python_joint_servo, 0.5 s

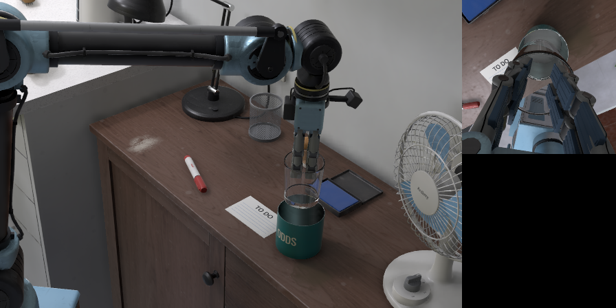R joints -19 9 96 0 90 19, 847 200 1003, -1 1 -100, 0 -100 -1, 35. Camera 822 -1035 1866, -8 82 -57, 99 11 2
arm.servo_j([-0.325, 0.161, 1.673, 0.007, 1.563, 0.324])
arm.gripper.move(0.035)

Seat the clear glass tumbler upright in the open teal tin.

arm.servo_j([-0.322, 0.163, 1.683, 0.000, 1.563, 0.321])
arm.gripper.move(0.036)
